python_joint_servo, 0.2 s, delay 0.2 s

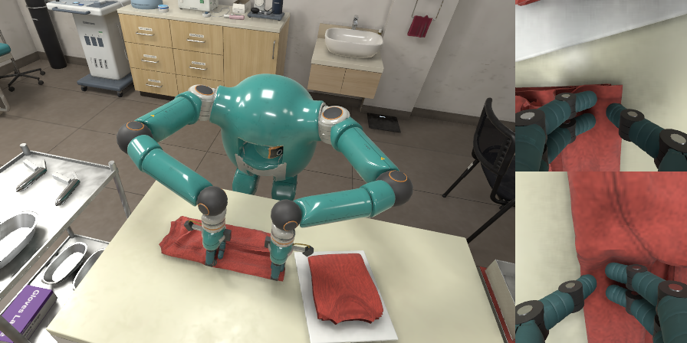R joints 123 45 -86 89 -83 82 70, 543 -39 780, 0 -1 -100, -100 0 0, 8, tips 0 -13 145, 12 12 146, -12 12 146. L joints 110 60 -73 99 -89 88 63, 537 140 780, -1 0 -100, 100 -2 -1, 8, tips 0 13 145, 12 -12 147, -12 -12 147. Torso joints 319. Base. Camera 1024 155 1545, -75 -14 -64, -22 97 5
right.servo_j([2.148, 0.786, -1.502, 1.548, -1.446, 1.428, 1.216])
right.gripper.move(0.008)
right.move_thumb(0.000, -0.013, 0.145)
right.move_index(0.012, 0.012, 0.146)
right.move_middle(-0.012, 0.012, 0.146)
left.servo_j([1.928, 1.045, -1.266, 1.722, -1.549, 1.543, 1.093])
left.gripper.move(0.008)
left.move_thumb(0.000, 0.013, 0.145)
left.move_index(0.012, -0.012, 0.147)
left.move_middle(-0.012, -0.012, 0.147)
torso.move(0.319)
base.move(0.000, 0.000, 0.000)

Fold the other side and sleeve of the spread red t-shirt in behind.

right.servo_j([2.131, 0.854, -1.500, 1.592, -1.451, 1.426, 1.190])
right.move_index(0.012, 0.012, 0.147)
left.servo_j([1.922, 1.042, -1.270, 1.722, -1.556, 1.536, 1.093])
left.gripper.move(0.011)
left.move_thumb(0.000, 0.013, 0.146)
left.move_index(0.012, -0.015, 0.148)
left.move_middle(-0.012, -0.014, 0.147)
